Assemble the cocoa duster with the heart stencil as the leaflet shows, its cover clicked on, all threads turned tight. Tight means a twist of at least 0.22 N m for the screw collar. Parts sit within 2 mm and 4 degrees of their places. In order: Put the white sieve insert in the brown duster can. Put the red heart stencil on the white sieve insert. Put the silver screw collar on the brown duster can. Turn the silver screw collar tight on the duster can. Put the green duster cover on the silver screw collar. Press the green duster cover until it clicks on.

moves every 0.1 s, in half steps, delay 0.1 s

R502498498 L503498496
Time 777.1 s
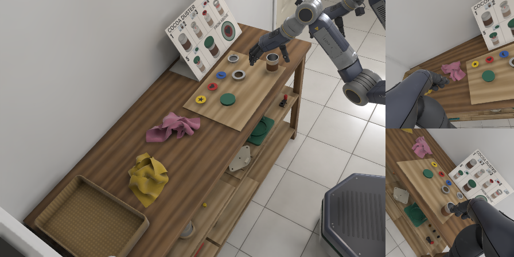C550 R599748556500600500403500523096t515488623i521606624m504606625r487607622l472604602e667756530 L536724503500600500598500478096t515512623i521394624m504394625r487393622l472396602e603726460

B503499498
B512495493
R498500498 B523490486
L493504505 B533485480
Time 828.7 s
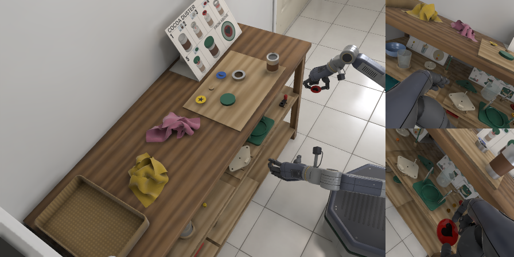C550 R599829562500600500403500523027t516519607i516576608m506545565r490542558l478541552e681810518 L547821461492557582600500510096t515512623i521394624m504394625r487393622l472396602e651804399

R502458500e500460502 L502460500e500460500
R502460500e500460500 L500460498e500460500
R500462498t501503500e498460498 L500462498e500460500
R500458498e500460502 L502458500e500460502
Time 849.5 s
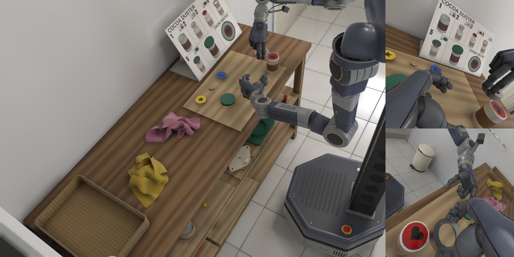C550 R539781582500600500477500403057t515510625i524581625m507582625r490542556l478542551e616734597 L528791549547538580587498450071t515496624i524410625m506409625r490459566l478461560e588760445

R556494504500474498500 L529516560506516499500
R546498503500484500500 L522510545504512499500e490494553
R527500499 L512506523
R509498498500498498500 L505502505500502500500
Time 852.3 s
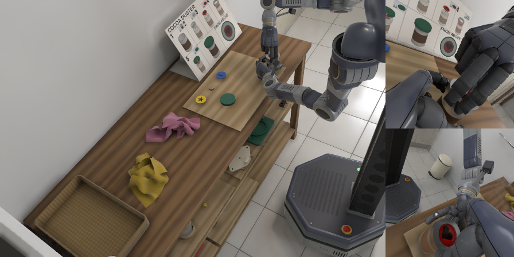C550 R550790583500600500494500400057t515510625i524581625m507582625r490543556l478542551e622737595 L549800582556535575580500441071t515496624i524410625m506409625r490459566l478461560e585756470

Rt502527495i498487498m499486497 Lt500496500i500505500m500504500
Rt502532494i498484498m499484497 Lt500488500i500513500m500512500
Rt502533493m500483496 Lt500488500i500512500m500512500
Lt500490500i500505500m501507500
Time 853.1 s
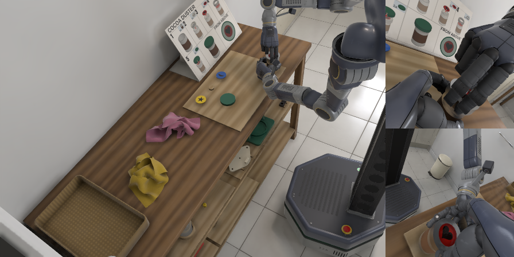C550 R550790583500600500494500400056t515510624i524581625m506582625r490543556l478542551e622737595 L549800582556534575580500440050t515486624i523421625m506420625r490459564l479461558e585756470

R500500498500506500500t501527495i499487498m500486497e504498503 Lr500500497l501500497
R500500498500530500500t501525496m500487497e526510493 Lt502468492i499518497m500517496r500500497
R500502498500560500500t501524497i499488499m500488498 Ll500500498
R500502498500582500500i498489499 Lr500500497l500500498
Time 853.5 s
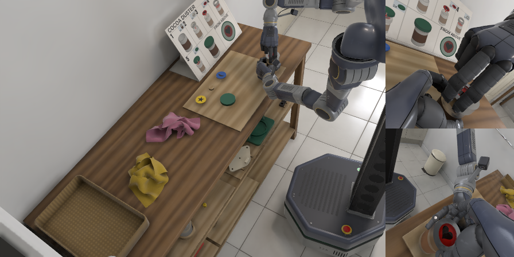C550 R550790583500600500478500402056t515510624i524581625m506582625r490543556l478542551e624738594 L549800582556534575580500440049t515485624i524422625m506421625r490460561l479461556e585756470

R500502500500596500500
R500502500500604500500t502525496i498488498m500487497e564554408 Lr500499497l500499498
R500504500502604500500t502531494i498485498m500484496
R500504500502602498500t502532494i498484498m500483496
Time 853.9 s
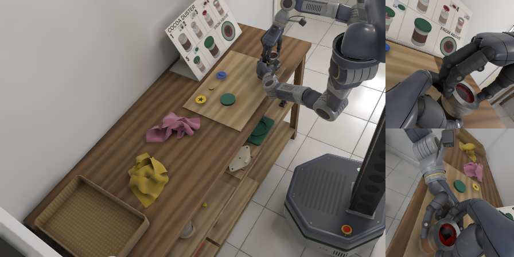C550 R549790583500600500414500449056t515510624i524581625m506582625r490543556l478542551e641752573 L549800582556535575580500440049t515485624i524421625m507420625r491459558l479460553e585756471

R500504500500598498500 Lt503469492r499499498l500499498
R500502502500580500500e478534368
R499500504502560500500e514504460
R501500504502550498500e550484538
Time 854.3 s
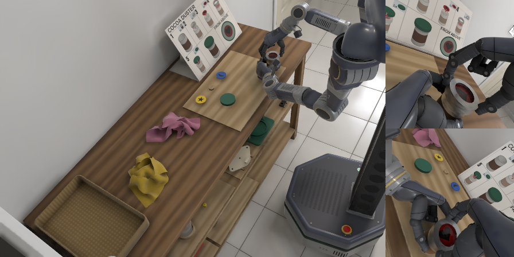C550 R549790583500600499400500507056t515510624i524581625m506581625r490543556l478542551e641759551 L549800582556534575580500440049t516484624i524421625m507420626r490458556l478459551e585756471

R504502503500550500500e546480549
R504502501500558500500t502531494i498485498m500485497e525488529
R504502501500572498500e501498506
R502502500500582498500e480506496
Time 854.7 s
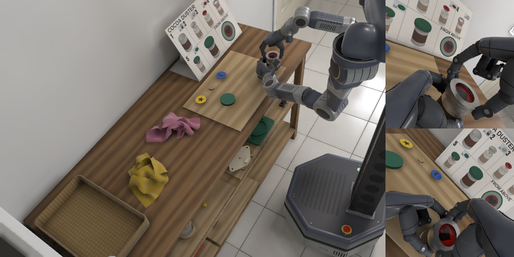C550 R549790584500600499409500542056t515510624i524581625m506581625r490543556l478542551e648756557 L549800582556535575580500440049t516485624i524421625m507420626r490458556l478459551e585756471

R502502500502590498500t501530494i498486498m500486497e459512488
R504502503502592498500t501529495e439518466
R504500503502570500500e444518453
R504500501502544500500t501528496i498488499m500487498e458512452
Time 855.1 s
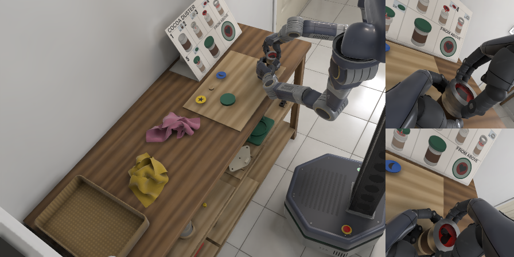C550 R549790584499600499456500590056t515509624i524580625m506581625r490543556l478542551e637759551 L549800582556535575580500440049t516484624i524421625m507420626r490458556l478459551e585756471

R506502499500532498500m500488498e469508468
R506502499500528498500t501527496i499489499
R504502499500526498500
R504502501500520500500
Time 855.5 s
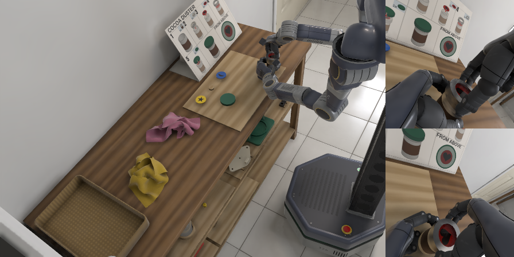C550 R549790584500600500477500597056t515509624i524580625m506581625r490543556l478542551e632760552 L549800582556535575580500440049t516485624i524421625m507420626r490458556l478459551e585756471

hold
hold
R502500500500498498500t501523497i498490499m500490498
Rt500510500i499496500m500496500
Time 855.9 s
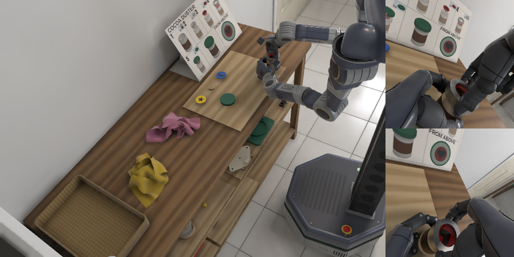C550 R550790584500600499480500598056t515509624i524580625m506581625r490543556l478542551e631759554 L549800582556535575580500440049t516485624i524421625m507420626r490458556l478459551e585756471

R504500501500498500500t500499500i500501500m500501500
R504498499500492500500t500499500i500502500m500502500
R503500496500476500500t500498500i500503500m500503500e506506422
R498498498500458500500t499497500i500504500m500504500e497504361
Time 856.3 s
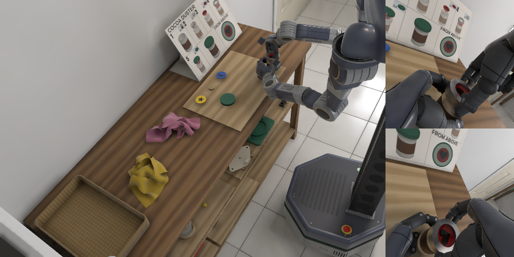C550 R550790584500600499471501596062t515506624i524583626m506583626r490543556l478542551e633760546 L549801582556535575580500441049t516485624i524421625m507420626r490458556l478459551e585756470

R498496498502448500500t499494500i500508500m500508500r500498503l500498503e488494366
R501498496502436500500r500497504l500499503
R500500498502424502500t500499500r500498506l501498506
R502500500502416502500r500500504l501499503
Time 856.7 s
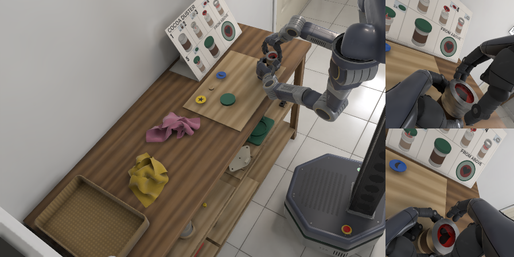C550 R549790584500600499430501572074t515501624i524590626m506591626r490540560l478540554e631759525 L549800582556534575580500441049t516485624i524421625m507420626r490458556l478459551e585756470

R502498498500408500500r500500503
R500496498500402500500r500500502l500500502 Lt503470493r500499500
R499498496500398502500t500501500r500500502
R501500494500394502500r500500502
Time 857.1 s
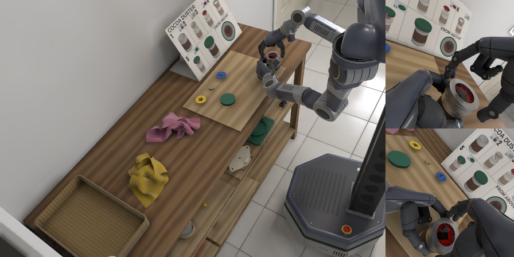C550 R549790584501600500400501508073t515502624i523590626m506591626r490540564l478540558e631760537 L549801582556534576581500441049t516485624i524422625m507421626r490458556l478459551e585756470

R501500494500394500500r500500502l500500502e502492631
R503498496500394500500
R505500495498394500500m500501500 Lt502471493i498516497m499516496
R503500494498394500500
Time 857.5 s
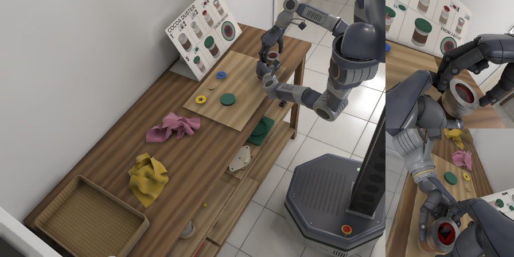C550 R549790583500600500426500433073t515503624i524590626m506591626r490540566l478540559e630756565 L549800582556534575580500441049t516485624i524422625m507421626r490457556l478459551e585756470

R503498496498394500500
R503498496500394500500 Lt503470493i499517497
R503498496500394500500
R505498497500394500500
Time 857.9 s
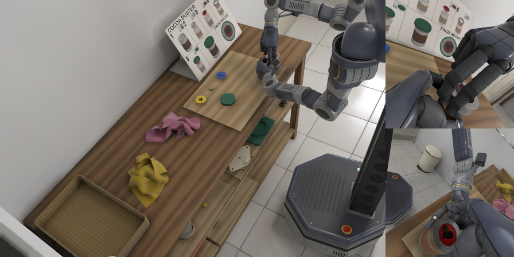C550 R550790583500600500497500400073t515503624i524590626m506591625r490540566l478540559e617745585 L549800582556535575580500441049t516485624i524422625m506421626r490457556l478459551e585756470

R503498496500396502500e430434558
R503498496500400500500e436418561
R504498501500412500500e441416552
R502498500498436500500e453432534
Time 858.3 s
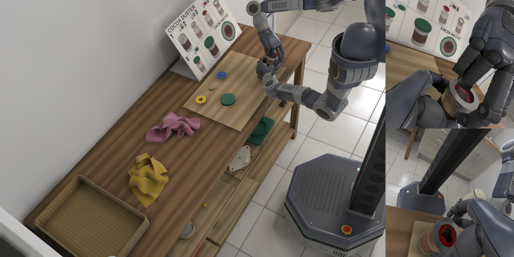C550 R550790583500600500566500425073t515503624i524590626m506591625r490540566l478540559e603729597 L549800582556535575580500440049t516485624i524422625m506421626r490457556l478459551e585756470

R502498498500468500500
hold
hold
hold
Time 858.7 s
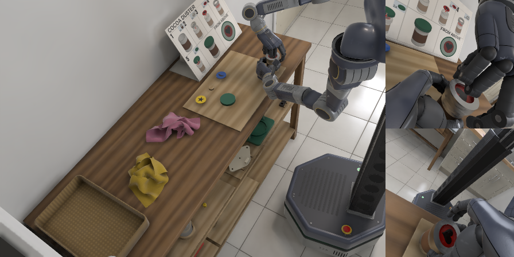C550 R550790583500600500576500435073t515503624i524590626m506591625r490540566l478540559e601725599 L549800582556535575580500441049t516485624i524422625m506421626r490457556l478459551e585756470

Rt500507500i500494500m500493500
Rt500502500i500499500m500499500
Rt501511500i499495500m500495499r500500499l501500499
Rt500505500i500496500m500495500r500499500l501499500
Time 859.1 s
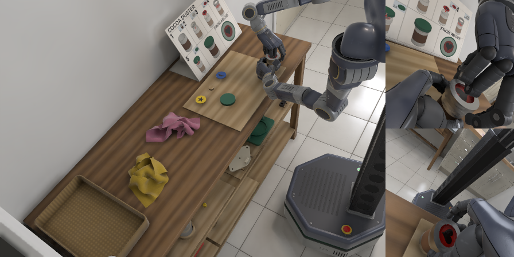C550 R550790583500600500576500435066t515506624i524588626m506588625r490540566l478540559e601725599 L549800582556535575580500440049t516485624i524422625m506421626r490457556l478459551e585756470

Rt500499500r500500501
Ri500496500m500495500r500500501
Rt500503500i500499500m500499500 Lt502471493i498516497
Rt501517499i499494500m500495499r500500498l500501499
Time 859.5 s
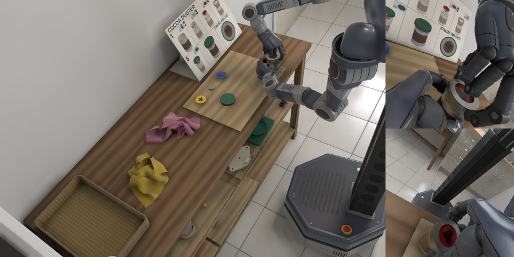C550 R550790583500600500576500435061t515506624i524582626m506582625r490540566l479539559e601725599 L549800582556534575580500441049t516485624i524422625m506421626r490457556l478459551e585756470

R500498498500500500500t502529496i499489499m500489498r500500497l500500497
Rt502534494i499485498m500485497r500500497l501500497 Lt502469493
R503500496500512500500t502532494r500500497l501500497
R503500496500540500500t502534493i499483497m500483496r500500497
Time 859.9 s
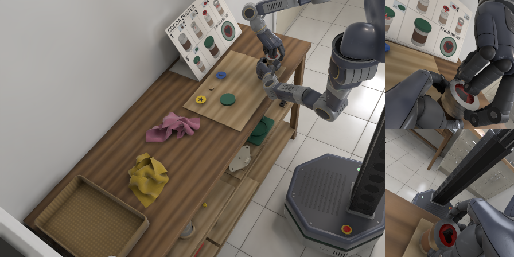C550 R550790583500600500574500432057t515510624i524581626m506582625r490540563l479539556e601726599 L549800582556534575580500440049t515486624i524422625m506421626r490457556l478459551e585756470

R501502496500568500500t503534493r500500497l500500498e544522502
R501502496500590500500r500500497l500500498
R498502498500600500500
R498502498500604500500t504533494i498484498r500501497l500501498e590546478
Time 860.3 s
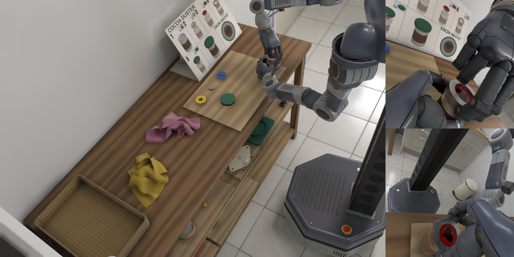C550 R550790583500600500529500404056t514510624i524581625m507582625r490540560l479539554e610730599 L549800582556534575580500440049t515486624i524422625m506421626r490457556l478459551e585756470

R498502498500606500500t504531494i498485498m499484496
R498504498502606500500t503529495m499485497
R498504500502606500500t503528495i498486498m499486497r499501499l500501499
R500504500500606500500t502527495e573556414
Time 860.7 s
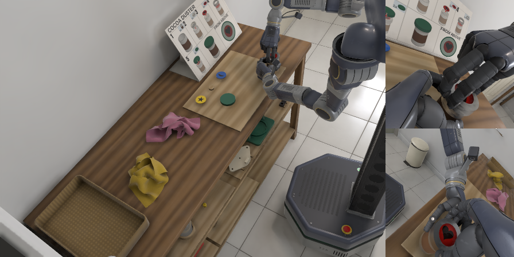C550 R550790583500600500452500412056t516510624i524581625m506582625r490541557l479540552e630741591 L549800582556534575580500440049t515486624i523422625m506421626r490457556l478459551e585756470

R500504500500606500500t501527496r500501499l500501499
R500504500502606498500t501530495i499484498m500485497r500501499l500501499
R498504502502598498500t501531494m500484497
R500502502502580500500t501532494i499483498r500501499e491536376
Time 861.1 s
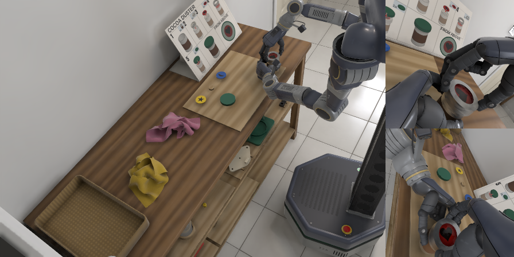C550 R549790583500600499402500480056t516510624i524582625m506581625r490542556l478542551e642756561 L549800582556534575580500440049t515485624i523422625m506421626r490457556l478459551e585756471

R499502504502568498500e506512436
R499502504502562498500e535488511
R502502502502564498500t500531494i498485498m500486497e542482538
R504504503502572498500t500529495i498486498m500487497e518490522
